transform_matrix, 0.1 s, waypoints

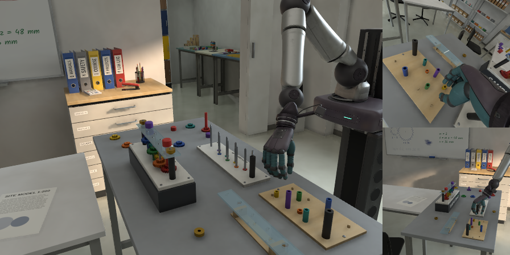R 515 176 84, -8 19 -98, 94 35 -1, 25, tips 15 27 125, 21 67 125, 4 67 125, -12 68 122, -28 70 109. Base. Camera 1109 800 532, -39 -86 -34, -90 42 -4
matrix: -0.345 0.935 -0.079 0.515 0.915 0.354 0.192 0.176 0.208 -0.006 -0.978 0.084; gripper: 0.025; thumb: 0.015 0.027 0.125; index: 0.021 0.067 0.125; middle: 0.004 0.067 0.125; ring: -0.012 0.068 0.122; little: -0.028 0.070 0.109
base: 0.000 0.000 0.000

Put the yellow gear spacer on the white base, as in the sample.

matrix: -0.522 0.846 -0.110 0.523 0.827 0.533 0.177 0.173 0.208 0.001 -0.978 0.083; index: 0.021 0.066 0.125; little: -0.028 0.069 0.109
